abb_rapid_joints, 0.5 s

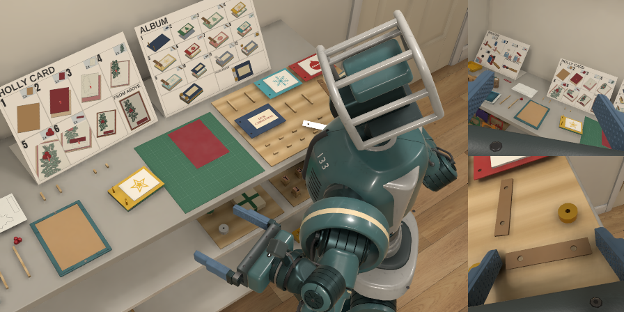R joints -48 -7 70 121 -125 45 -18, 75 -590 842, 52 -56 -64, -73 -68 1, 104. L joints 8 60 78 138 -76 87 18, 272 359 1327, 93 -35 -7, -35 -94 1, 110. Torso joints 413. Base. Camera 100 991 2287, 15 -64 -75, -97 -24 1
T_ROB_R: MoveAbsJ [-47.5,-7.2,69.5,121.0,-124.9,44.9,-18.3], vmax, fine, tool0;
T_ROB_R: g_MoveTo 103.9;
T_ROB_L: MoveAbsJ [7.9,59.6,78.2,138.1,-75.6,87.2,17.6], vmax, fine, tool0;
T_ROB_L: g_MoveTo 110.0;
Set_torso [413.2];
Set_base [0.0,0.0,0.0];

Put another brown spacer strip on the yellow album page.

T_ROB_R: MoveAbsJ [-47.4,-7.2,69.3,120.8,-125.4,44.8,-18.3], vmax, fine, tool0;
T_ROB_R: g_MoveTo 83.9;
T_ROB_L: MoveAbsJ [7.8,59.6,78.2,138.2,-75.6,87.2,17.6], vmax, fine, tool0;
Set_base [-0.2,-0.1,0.0];
